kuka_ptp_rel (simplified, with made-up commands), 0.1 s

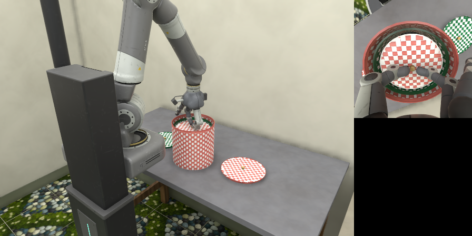R joints 49 7 46 137 -15 42 -72, 413 -18 178, 3 5 -100, 50 87 6, 14, tips 0 -20 158, 30 125 157, 0 18 160, -30 125 157. Torso joints 774. Base. Camera -487 -698 718, 69 60 -41, 64 -77 -3

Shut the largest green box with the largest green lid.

PTP_REL {A1 0.53, A2 -2.01, A3 0.30, A4 -0.75, A5 1.61, A6 2.58, A7 -2.66}
GRIP(14.1)
